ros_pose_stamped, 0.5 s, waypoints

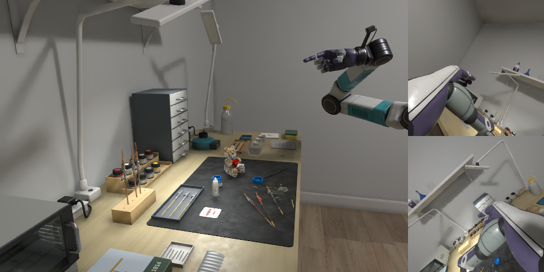R 410 -377 414, 96 19 -18, 19 -98 0, 65, tips 15 -10 122, 16 103 119, 6 38 89, -9 33 84, -20 34 78. L 562 70 353, 50 -86 -11, -81 -41 -41, 93, tips 15 10 122, 21 -103 119, 4 -105 123, -13 -106 119, -28 -101 98. Camera 1250 389 440, -44 -86 -25, -89 46 -3
right_pose: {position: {x: 0.4098, y: -0.3766, z: 0.4138}, orientation: {x: -0.765, y: -0.073, z: -0.636, w: 0.064}}
right_gripper: {position: 0.0654}
right_thumb: {thumb_x: 0.0151, thumb_y: -0.0099, thumb_z: 0.1220}
right_index: {index_x: 0.0160, index_y: 0.1032, index_z: 0.1186}
right_middle: {middle_x: 0.0060, middle_y: 0.0377, middle_z: 0.0894}
right_ring: {ring_x: -0.0092, ring_y: 0.0328, ring_z: 0.0843}
right_little: {little_x: -0.0198, little_y: 0.0343, little_z: 0.0778}
left_pose: {position: {x: 0.5623, y: 0.0702, z: 0.3527}, orientation: {x: 0.551, y: -0.502, z: 0.635, w: 0.202}}
left_gripper: {position: 0.0931}
left_thumb: {thumb_x: 0.0150, thumb_y: 0.0097, thumb_z: 0.1220}
left_index: {index_x: 0.0213, index_y: -0.1034, index_z: 0.1191}
left_middle: {middle_x: 0.0040, middle_y: -0.1049, middle_z: 0.1229}
left_ring: {ring_x: -0.0126, ring_y: -0.1056, ring_z: 0.1194}
left_little: {little_x: -0.0284, little_y: -0.1015, little_z: 0.0984}

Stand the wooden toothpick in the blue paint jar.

right_pose: {position: {x: 0.4273, y: -0.3790, z: 0.3884}, orientation: {x: -0.789, y: -0.088, z: -0.605, w: 0.060}}
right_gripper: {position: 0.0512}
right_thumb: {thumb_x: 0.0150, thumb_y: 0.0007, thumb_z: 0.1220}
right_index: {index_x: 0.0148, index_y: 0.0938, index_z: 0.1218}
right_middle: {middle_x: 0.0065, middle_y: 0.0360, middle_z: 0.0865}
right_ring: {ring_x: -0.0092, ring_y: 0.0318, ring_z: 0.0782}
right_little: {little_x: -0.0182, little_y: 0.0321, little_z: 0.0708}
left_pose: {position: {x: 0.5628, y: 0.0701, z: 0.3522}, orientation: {x: 0.551, y: -0.502, z: 0.635, w: 0.202}}
